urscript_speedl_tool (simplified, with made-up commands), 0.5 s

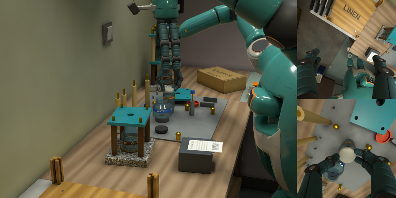R 85 577 1727, -7 100 -4, 95 8 30, 36, tips 0 -26 145, 12 26 146, -12 27 146. L 35 235 919, 0 100 0, -16 0 99, 126, tips 0 75 145, 12 -74 147, -12 -74 147. Base. Camera 703, 0 34 94, 100 1 0

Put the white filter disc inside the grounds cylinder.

right: speedl(in_tool([0.000, 0.000, 0.000, 0.00, 0.00, 0.00]), a=5)
right: rq_move(169)
right: set_thumb([0.000, -0.038, 0.011])
right: set_index([0.000, 0.030, 0.006])
right: set_middle([0.000, 0.032, 0.006])
left: speedl(in_tool([0.000, 0.000, 0.000, 0.00, 0.00, 0.00]), a=5)
left: rq_move(0)
left: set_thumb([0.000, 0.000, 0.000])
left: set_index([0.000, 0.000, 0.000])
left: set_middle([0.000, 0.000, 0.000])
set_base([0.000, 0.000, 0.000])
